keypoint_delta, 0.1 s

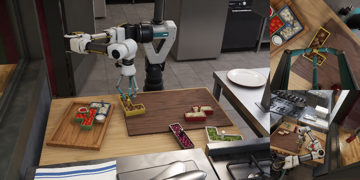R -37 807 1285, 0 100 0, 95 0 32, 30, tips 0 -21 200, 19 11 200, -19 11 200. Base. Camera 1683, 0 51 86, 100 0 0

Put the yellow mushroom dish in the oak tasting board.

R499528500500500500500500499t500500500i500501500m500500500 B500500500
